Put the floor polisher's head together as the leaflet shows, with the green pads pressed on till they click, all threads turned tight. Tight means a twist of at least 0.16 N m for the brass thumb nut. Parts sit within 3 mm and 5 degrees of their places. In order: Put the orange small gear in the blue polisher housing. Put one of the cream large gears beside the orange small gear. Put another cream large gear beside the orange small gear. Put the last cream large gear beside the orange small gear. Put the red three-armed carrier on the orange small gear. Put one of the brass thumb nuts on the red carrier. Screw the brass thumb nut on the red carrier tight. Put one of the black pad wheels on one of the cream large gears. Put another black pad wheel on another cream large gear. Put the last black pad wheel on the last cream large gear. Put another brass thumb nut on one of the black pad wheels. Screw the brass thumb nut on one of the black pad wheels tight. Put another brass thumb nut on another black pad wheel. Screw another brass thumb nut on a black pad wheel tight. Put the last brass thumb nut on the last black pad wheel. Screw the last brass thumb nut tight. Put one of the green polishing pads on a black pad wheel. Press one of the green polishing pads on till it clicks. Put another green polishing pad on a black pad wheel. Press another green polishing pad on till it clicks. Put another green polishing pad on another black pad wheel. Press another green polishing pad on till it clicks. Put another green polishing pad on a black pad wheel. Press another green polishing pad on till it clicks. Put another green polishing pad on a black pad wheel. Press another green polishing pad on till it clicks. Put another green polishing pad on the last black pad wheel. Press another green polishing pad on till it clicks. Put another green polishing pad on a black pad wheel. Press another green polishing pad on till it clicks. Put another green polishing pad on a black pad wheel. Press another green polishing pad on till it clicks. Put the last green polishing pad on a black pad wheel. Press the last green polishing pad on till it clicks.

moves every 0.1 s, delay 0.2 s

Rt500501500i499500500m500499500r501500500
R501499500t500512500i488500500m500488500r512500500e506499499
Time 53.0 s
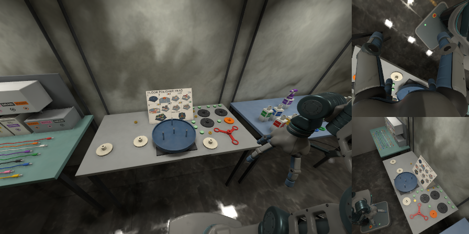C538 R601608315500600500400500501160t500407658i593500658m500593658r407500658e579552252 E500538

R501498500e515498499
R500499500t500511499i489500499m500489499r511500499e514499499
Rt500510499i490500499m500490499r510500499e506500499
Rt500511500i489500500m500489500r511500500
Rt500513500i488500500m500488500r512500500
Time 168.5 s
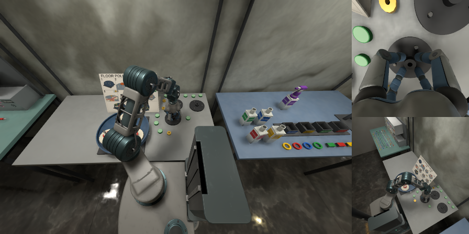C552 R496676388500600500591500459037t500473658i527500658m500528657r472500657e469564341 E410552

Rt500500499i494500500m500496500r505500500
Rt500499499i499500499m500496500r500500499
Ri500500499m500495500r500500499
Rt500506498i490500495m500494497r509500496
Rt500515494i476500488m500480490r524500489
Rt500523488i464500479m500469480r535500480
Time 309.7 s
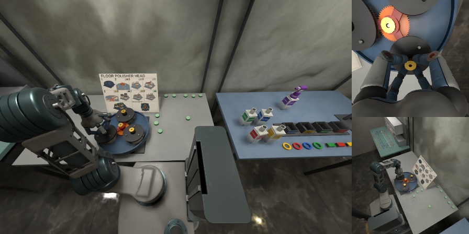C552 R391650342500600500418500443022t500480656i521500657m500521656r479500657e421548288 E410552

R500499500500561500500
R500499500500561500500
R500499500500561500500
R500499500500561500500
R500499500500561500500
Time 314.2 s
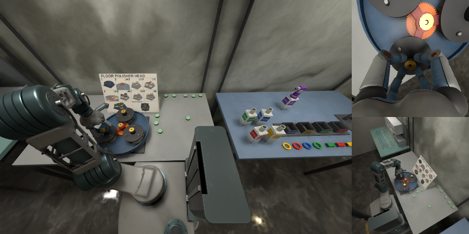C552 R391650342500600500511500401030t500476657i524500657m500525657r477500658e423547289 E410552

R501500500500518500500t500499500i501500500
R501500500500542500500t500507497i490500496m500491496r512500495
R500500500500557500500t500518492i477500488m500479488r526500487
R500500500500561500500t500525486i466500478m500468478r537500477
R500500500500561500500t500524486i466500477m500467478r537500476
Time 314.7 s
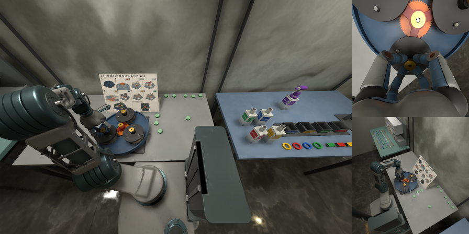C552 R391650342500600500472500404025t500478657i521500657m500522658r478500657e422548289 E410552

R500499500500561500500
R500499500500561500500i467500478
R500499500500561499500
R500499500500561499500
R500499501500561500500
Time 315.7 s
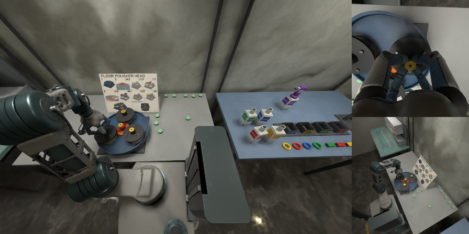C552 R391650342500600500443500582022t500480657i520500657m500521657r479500657e420549287 E410552

R501499500500561500500
R501499500500561500500
R501499500500561500500
R501499500500561500500
R501499500500561500500
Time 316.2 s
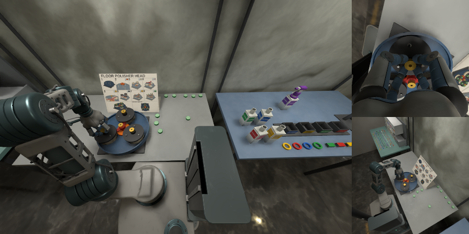C552 R391650342500600500549500587022t500480657i520500657m500521657r479500657e420550286 E410552

R501499500500561500500
R501499500500561500500t500521489i470499481m500470481r533499480
R501499500500561500500t500510496i486500493m500486493r516500493
R500499499500559500500t500499500i501500500m500501500r499500500
R500499499500525500500t500498500i503500500m500503500r498500500e499503496
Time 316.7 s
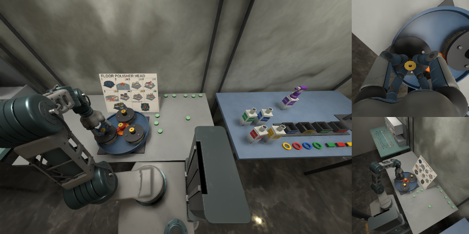C552 R391650342500600500600500494022t500479657i520500657m500521657r479500657e419550286 E410552

R500500500500478500500t500496500i504500500m500504500r496500500
R500500500501449500500t500493500i507500500m500507500r493500500
R500500500500441500500t500493500i508500500r494500500
R500500500500440500500t500496500i505500500
R500500500500440500500
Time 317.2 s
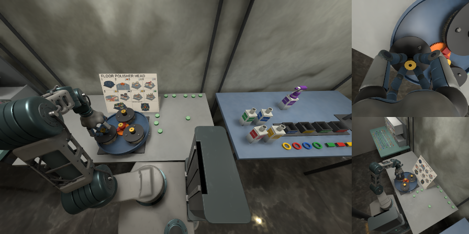C552 R391650342500600500600500504035t500473657i527500657m500527657r473500658e419551285 E410552

R500500500500440500500
R500500500500440500500
R500500500500440500500
R500500500500440500500
R500500500500440500500
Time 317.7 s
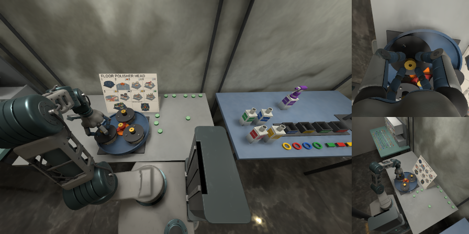C552 R391650342500600500541500591041t500470657i530500657m500530657r470500658e419550286 E410552

R500500500500440500500
R500500500500440500500
R500500500500440500500
R500500500500440500500
R500500500500440500500
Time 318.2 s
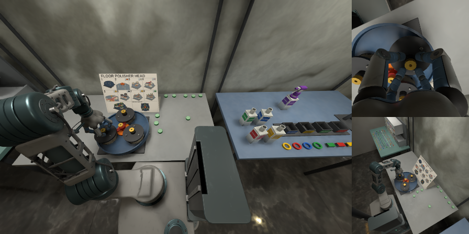C552 R391650342500600500437500577041t500470657i530500657m500530657r470500658e420549287 E410552

R500499500500441500500e500501500
R500500500500441500500
R500500499500440500500
R500500500500440500500
R501500500500440500500
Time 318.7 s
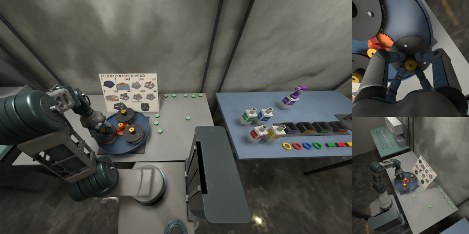C552 R391650342499600500402500479041t500470657i530500657m500530657r470500658e421548287 E410552

R500500500500440500500t500502500i499500500m500498500r503500499
R500500500500440500500t500505500i496500500m500496500r506500499
R500500500500441500500m500496500r505500500
R500500500500458500500t500505500i496500500m500496500r504500500
R500500500500482500500t500505500i496500500m500496500r504500500
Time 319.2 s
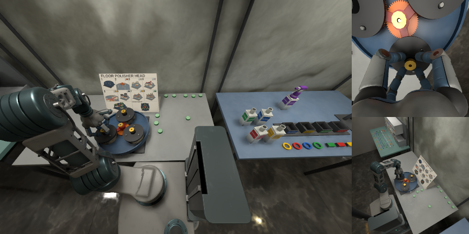C552 R391650342500600500475500403035t500473657i528500657m500528657r474500657e422547289 E410552

R500499500500496500500t500505500i496500500m500496500r505500500
Rt500499500i496500500m500496500
R500500500500501500500t500499500i496500500m500495500r499500500
R500500500500518500500t500502499i499500500m500499499r503500499
R500500500501542500500t500513495i486500493m500485493r517500492
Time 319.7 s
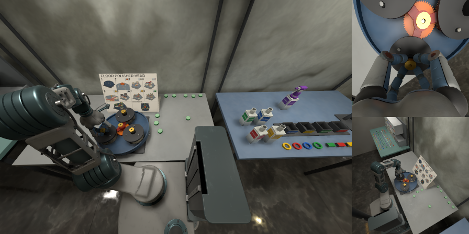C552 R391650342500600500502500400028t500476658i523500657m500523658r477500658e423547289 E410552

R500500500501556500500t500520490i474500485m500473484r529500484
R500500500500559500500t500525486i465500477m500464476r537500476
R500500500500560500500i467500478m500465477
R500499500500560500500t500523487r535500477
R500499500500560500500
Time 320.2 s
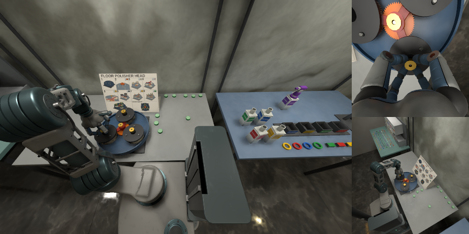C552 R391650342500600500428500431023t500480657i521500656m500521657r479500657e421548288 E410552

R500499500499560500500
R500499500499560500500
R500499500500560500500
R500499500500560499500
R500499500500560500500
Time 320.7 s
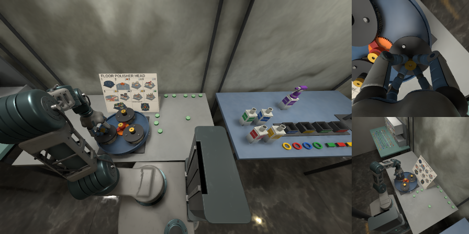C552 R391650342500600500406500534023t500479657i521500656m500521657r479500657e420549287 E410552

R500499500500560500500
R500499500500560500500
R500499500500560500500
R500499500500560500500
R501499500500560500500
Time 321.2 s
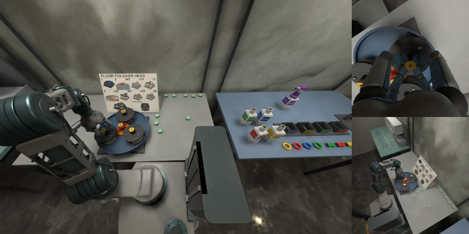C552 R391650342500600500488500599022t500479657i521500656m500521657r479500657e420549286 E410552

R501499500500560500500
R501499500500560500500i467501479r535501477
R500499500500560500500i468501479r535501477
R500499500500560500500i468501479m501466478r535501477
R501499500501559500500t500522487i468501479m501467478r535501477
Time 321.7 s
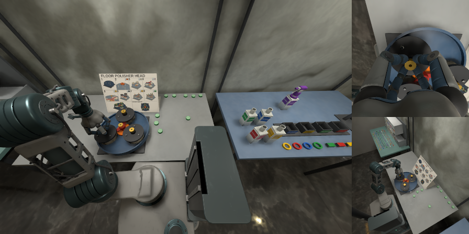C552 R391650342500600500583500556023t500479657i521500656m500521657r479500657e419550286 E410552

R501499500501543500500t500521488i469502481m501468480r533501478
R501499500500520500500t500523487i467502479m501466478r535502476
Ri467502478m501466477r535502476
R501499500500501500500i467502479m501466478r535502477
R501499500500501500500i467502479m501466478r535502477
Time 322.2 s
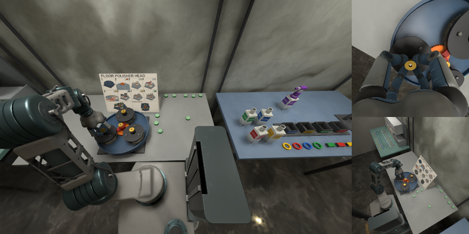C552 R391650342500600500599500488022t500480657i521500656m500521657r479500657e419550286 E410552

R501499500500511500500i467502479m501466478r535502477
R501499500500523500500i467502479m501466478r535502477
R501499500500522500500i467502479m501466478r535502477
Ri467502479m501466478r535502477
Ri467502479m501466478r535502477
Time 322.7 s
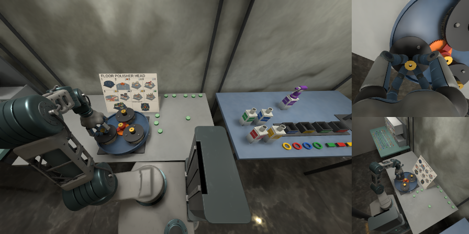C552 R391650342500600500594500467022t500480656i521500656m500521657r480500657e419550286 E410552

Ri467502479m501466478r535502477
Rt500521489i470502482m501469481r532502480
Rt500510496i486501493m501485493r515501493
Rt500499500i501500500m500501500r499500500
Rt500497500i503500500m500503500r497500500
R500499500t500496500i504500500m500504500r496500500
Rt500492500i508500500m500509500r491500500
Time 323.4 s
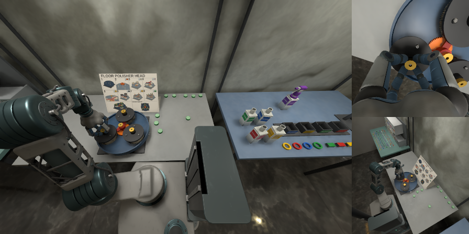C552 R391650342500600500594500465027t500477657i523500657m500523657r477500658e419550285 E410552

R500500500500501500500t500491500
R500500500t500495500
Rt500498500i503500501r497500500
R500493500t500493500i508500500m500508500r492500499
R500484500r493500499
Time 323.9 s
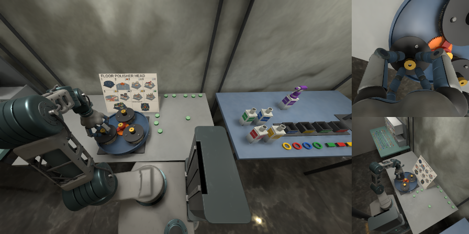C552 R391650342500600500593500464044t500468657i531500657m500531657r468500658e419550285 E410552

R507482503r494500500
R517487508i503500500
R530495514
R540500519500501500500
R548504522
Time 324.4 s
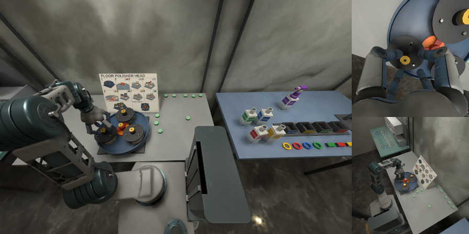C552 R398644345500600500593500464058t500461657i538500657m500539657r461500657e422549284 E410552

R550505523
R551507523500501500500
R550507523
R550508524500501499500e511505522
R550509524500501499500e512508524
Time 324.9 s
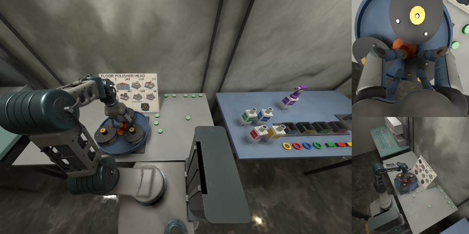C552 R425646357499600500593501462058t500461657i538500657m500539657r461500657e429549293 E410552

R550510523
R550511524
R547517524501501500500
R543524523
R538528521500501499500
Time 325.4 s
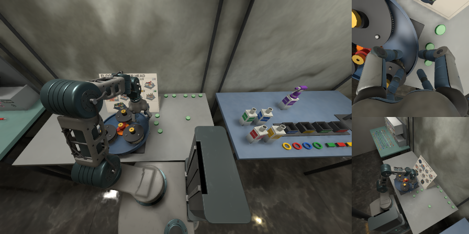C552 R451653369499600500592500461058t500461657i538500657m500539657r461500657e437553308 E410552

R533530519500501499500
R523528513
R513524507501501500500
R504515502
hold
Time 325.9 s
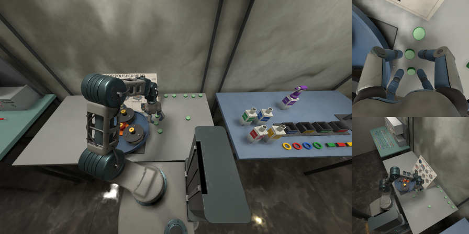C552 R466668377500600499592500460058t500461657i538500657m500539657r461500657e446560323 E410552

R500500500
hold
hold
hold
R498509499t500502500i499500500m500498500r502500500
R497518498i497500499m500497499r504500499
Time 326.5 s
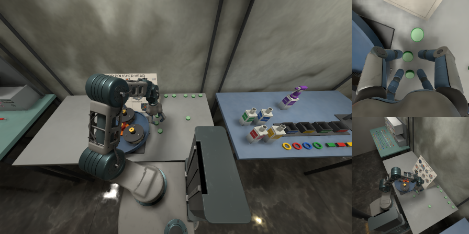C552 R466669378500600500591500460058t500461657i538500657m500539657r461500657e447561324 E410552

R498522499t500506498i491500497m500491497r510500497
R499520499t500502500i498500500m500497500r503500500
R500515499t500505499i492500498m500492498r508500498
R500509500t500498501i503500502m500503502r496500502
R500504500
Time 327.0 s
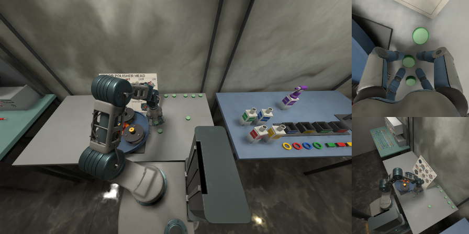C552 R466679377500600500591500460048t500466657i533500656m500533656r468500656e448565328 E410552

Ri505500502m500505502
hold
Rt500501500i498500499m500497499r503500499
Rt500506498i490500497m500490497r511500496
Rt500511497i483500494m500483494r518500494
Rt500511496i483500494m500483494r517500494
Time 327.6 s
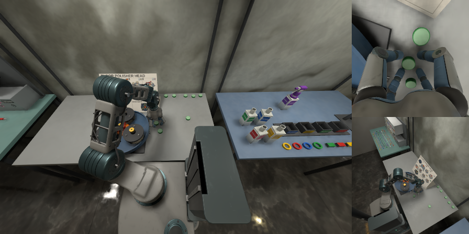C552 R466680377500600500591500460050t500465657i535500657m500534657r466500657e448565328 E410552

Rt500498502i505500503m500506503r494500503
Rt500497502i503500502m500506503r497500502
R502500501t500500501i498500500m500501501r502500500
R506500502t500498501i504500502m500505502r495500502
R507500503t500496501i506500502m500507502r493500502
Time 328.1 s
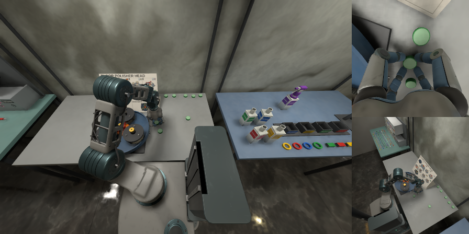C552 R466680377500600500591500460040t500469657i529500656m500528656r472500656e448565328 E410552

hold
Ri505500500
Ri504500500m500503500r498500500
R498501499m500503500
R494501497i501500500
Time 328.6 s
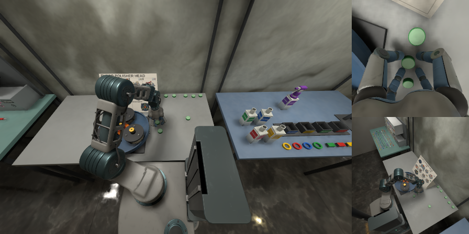C552 R468680378500600500591500460048t500466658i533500657m500533658r467500658e449565329 E410552

R493501497r498500500
R496501498r499500500
hold
hold
R499501500
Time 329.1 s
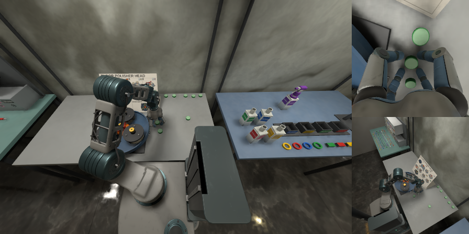C552 R466680377500600500591500459051t500466658i535500657m500536657r465500658e448565328 E410552

R499501502t500499500
Rm500499500
Ri499500500
hold
Rt500505500i495500500m500495500r505500500
hold
Rt500505500i495500500m500495500r505500500
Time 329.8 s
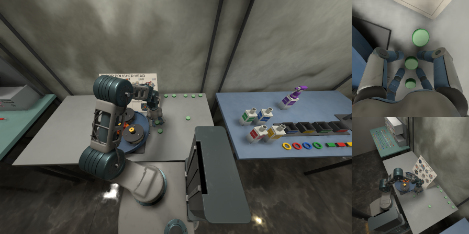C552 R466680378500600500591500459050t500466658i534500657m500535657r466500658e448565329 E410552

Rt500505500i495500500m500495500r505500500
Rt500505500i496500500m500495500r505500500
Rt500505500i495500500m500495500r505500500
Rt500505500i495500500m500495500r505500500
Rt500505500i498500500m500495500r505500500
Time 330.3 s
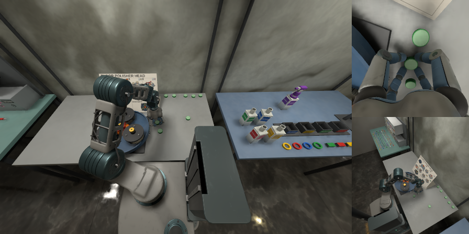C552 R466680378500600500591500460034t500474658i527500657m500528658r474500658e448565329 E410552

Rt500503499i495500498m500494498r506500498
Rt500508495i486500493m500486493r514500493
Rt500514492i478500488m500478488r522500488
Ri478500488m500477488r522500488
Ri479500489m500478489
hold
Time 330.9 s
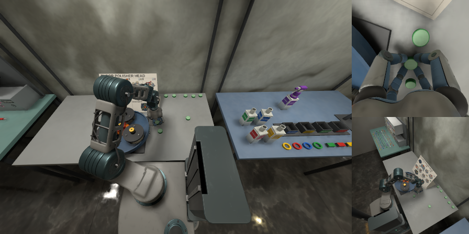C552 R466680378500600500591500460029t500477656i525500657m500525657r476500657e448565329 E410552

hold
R499490500
R498478498500499500500
R494465492500498500500
R489458486500497500500
R482456479500496500500
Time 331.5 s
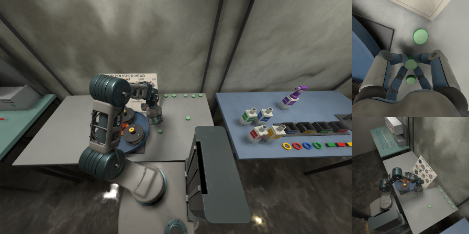C552 R464671376500600500592500461029t500477656i525500657m500525657r476500657e446561323 E410552

R476458473500496500500
R471462470500497500500
R469465468499497500500
R466469466499496500500
R464474464499496500500
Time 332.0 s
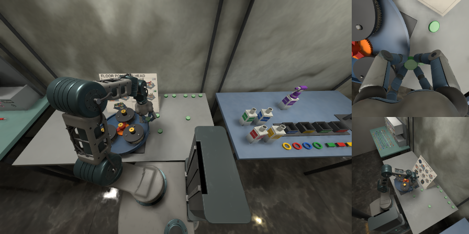C552 R451650363500600501594500467029t500477656i525500657m500525657r476500657e436550301 E410552

R462481462499496500500
R462489462499496500500
R463501464499497500500
R467510468499497501500
R477515478
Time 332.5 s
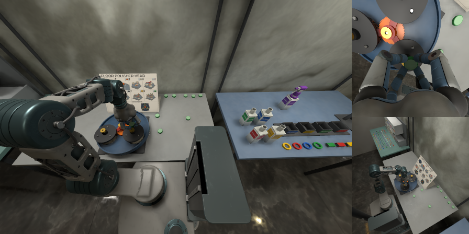C552 R432642344501600501596500473029t500477656i525500657m500525657r476500657e430546278 E410552

R487516488500498500500
R495511495
hold
hold
hold
